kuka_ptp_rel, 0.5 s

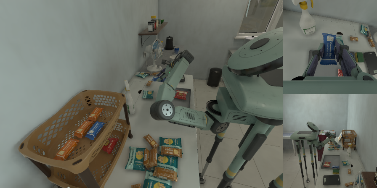R joints -31 112 43 123 90 105 -96, 585 -227 1179, 67 -24 -70, -8 -96 26, 31. Torso joints 619. Base. Camera 457 623 1627, 26 -79 -56, -96 -26 -7

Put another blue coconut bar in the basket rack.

PTP_REL {A1 -11.23, A2 2.13, A3 -6.13, A4 -9.09, A5 -1.06, A6 1.04, A7 10.55}
GRIP(30.0)
